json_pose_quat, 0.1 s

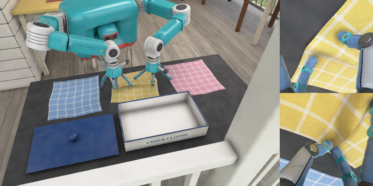R 414 -117 22, 2 -1 -100, 83 -56 2, 0, tips 0 4 121, 79 0 121, 0 17 122, -75 0 122. L 485 70 19, 0 0 -100, 82 -57 0, 48, tips 0 31 123, 96 0 109, 0 -31 123, -96 0 109. Base. Camera 1173 -417 719, -63 37 -69, 53 85 -3
{"right": {"position": [0.414, -0.117, 0.022], "rotation": [0.007, 0.884, 0.467, 0.006], "gripper": 0.000, "thumb": [0.000, 0.004, 0.121], "index": [0.079, 0.000, 0.121], "middle": [0.000, 0.017, 0.122], "ring": [-0.075, 0.000, 0.122]}, "left": {"position": [0.485, 0.070, 0.019], "rotation": [0.001, 0.885, 0.465, -0.001], "gripper": 0.048, "thumb": [0.000, 0.031, 0.123], "index": [0.096, 0.000, 0.109], "middle": [0.000, -0.031, 0.123], "ring": [-0.096, 0.000, 0.109]}, "base": [0.000, 0.000, 0.000]}

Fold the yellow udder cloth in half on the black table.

{"right": {"rotation": [0.007, 0.884, 0.468, 0.006], "thumb": [0.000, 0.014, 0.114], "middle": [0.000, 0.000, 0.113]}, "left": {"position": [0.485, 0.071, 0.013], "middle": [0.000, -0.030, 0.123]}}
